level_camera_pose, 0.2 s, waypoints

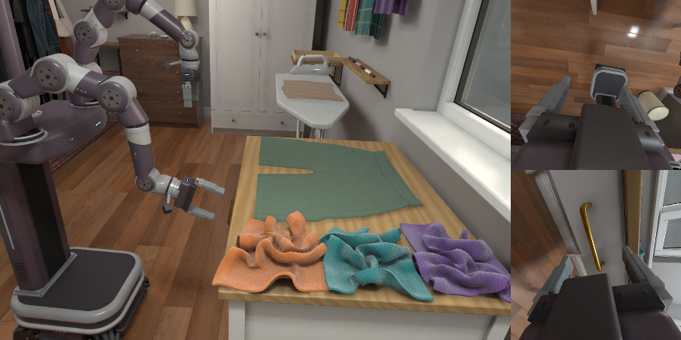R -108 592 976, 94 34 -5, 34 -94 -6, 94. L -236 360 1358, 0 100 0, -10 0 -100, 94. Base. Camera 680, 1 43 90, 100 -3 0
R473648494594534495534406494094 L441590589500600500490500400094 B500500500

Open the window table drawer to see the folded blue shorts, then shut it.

R478650494594533494533406494054
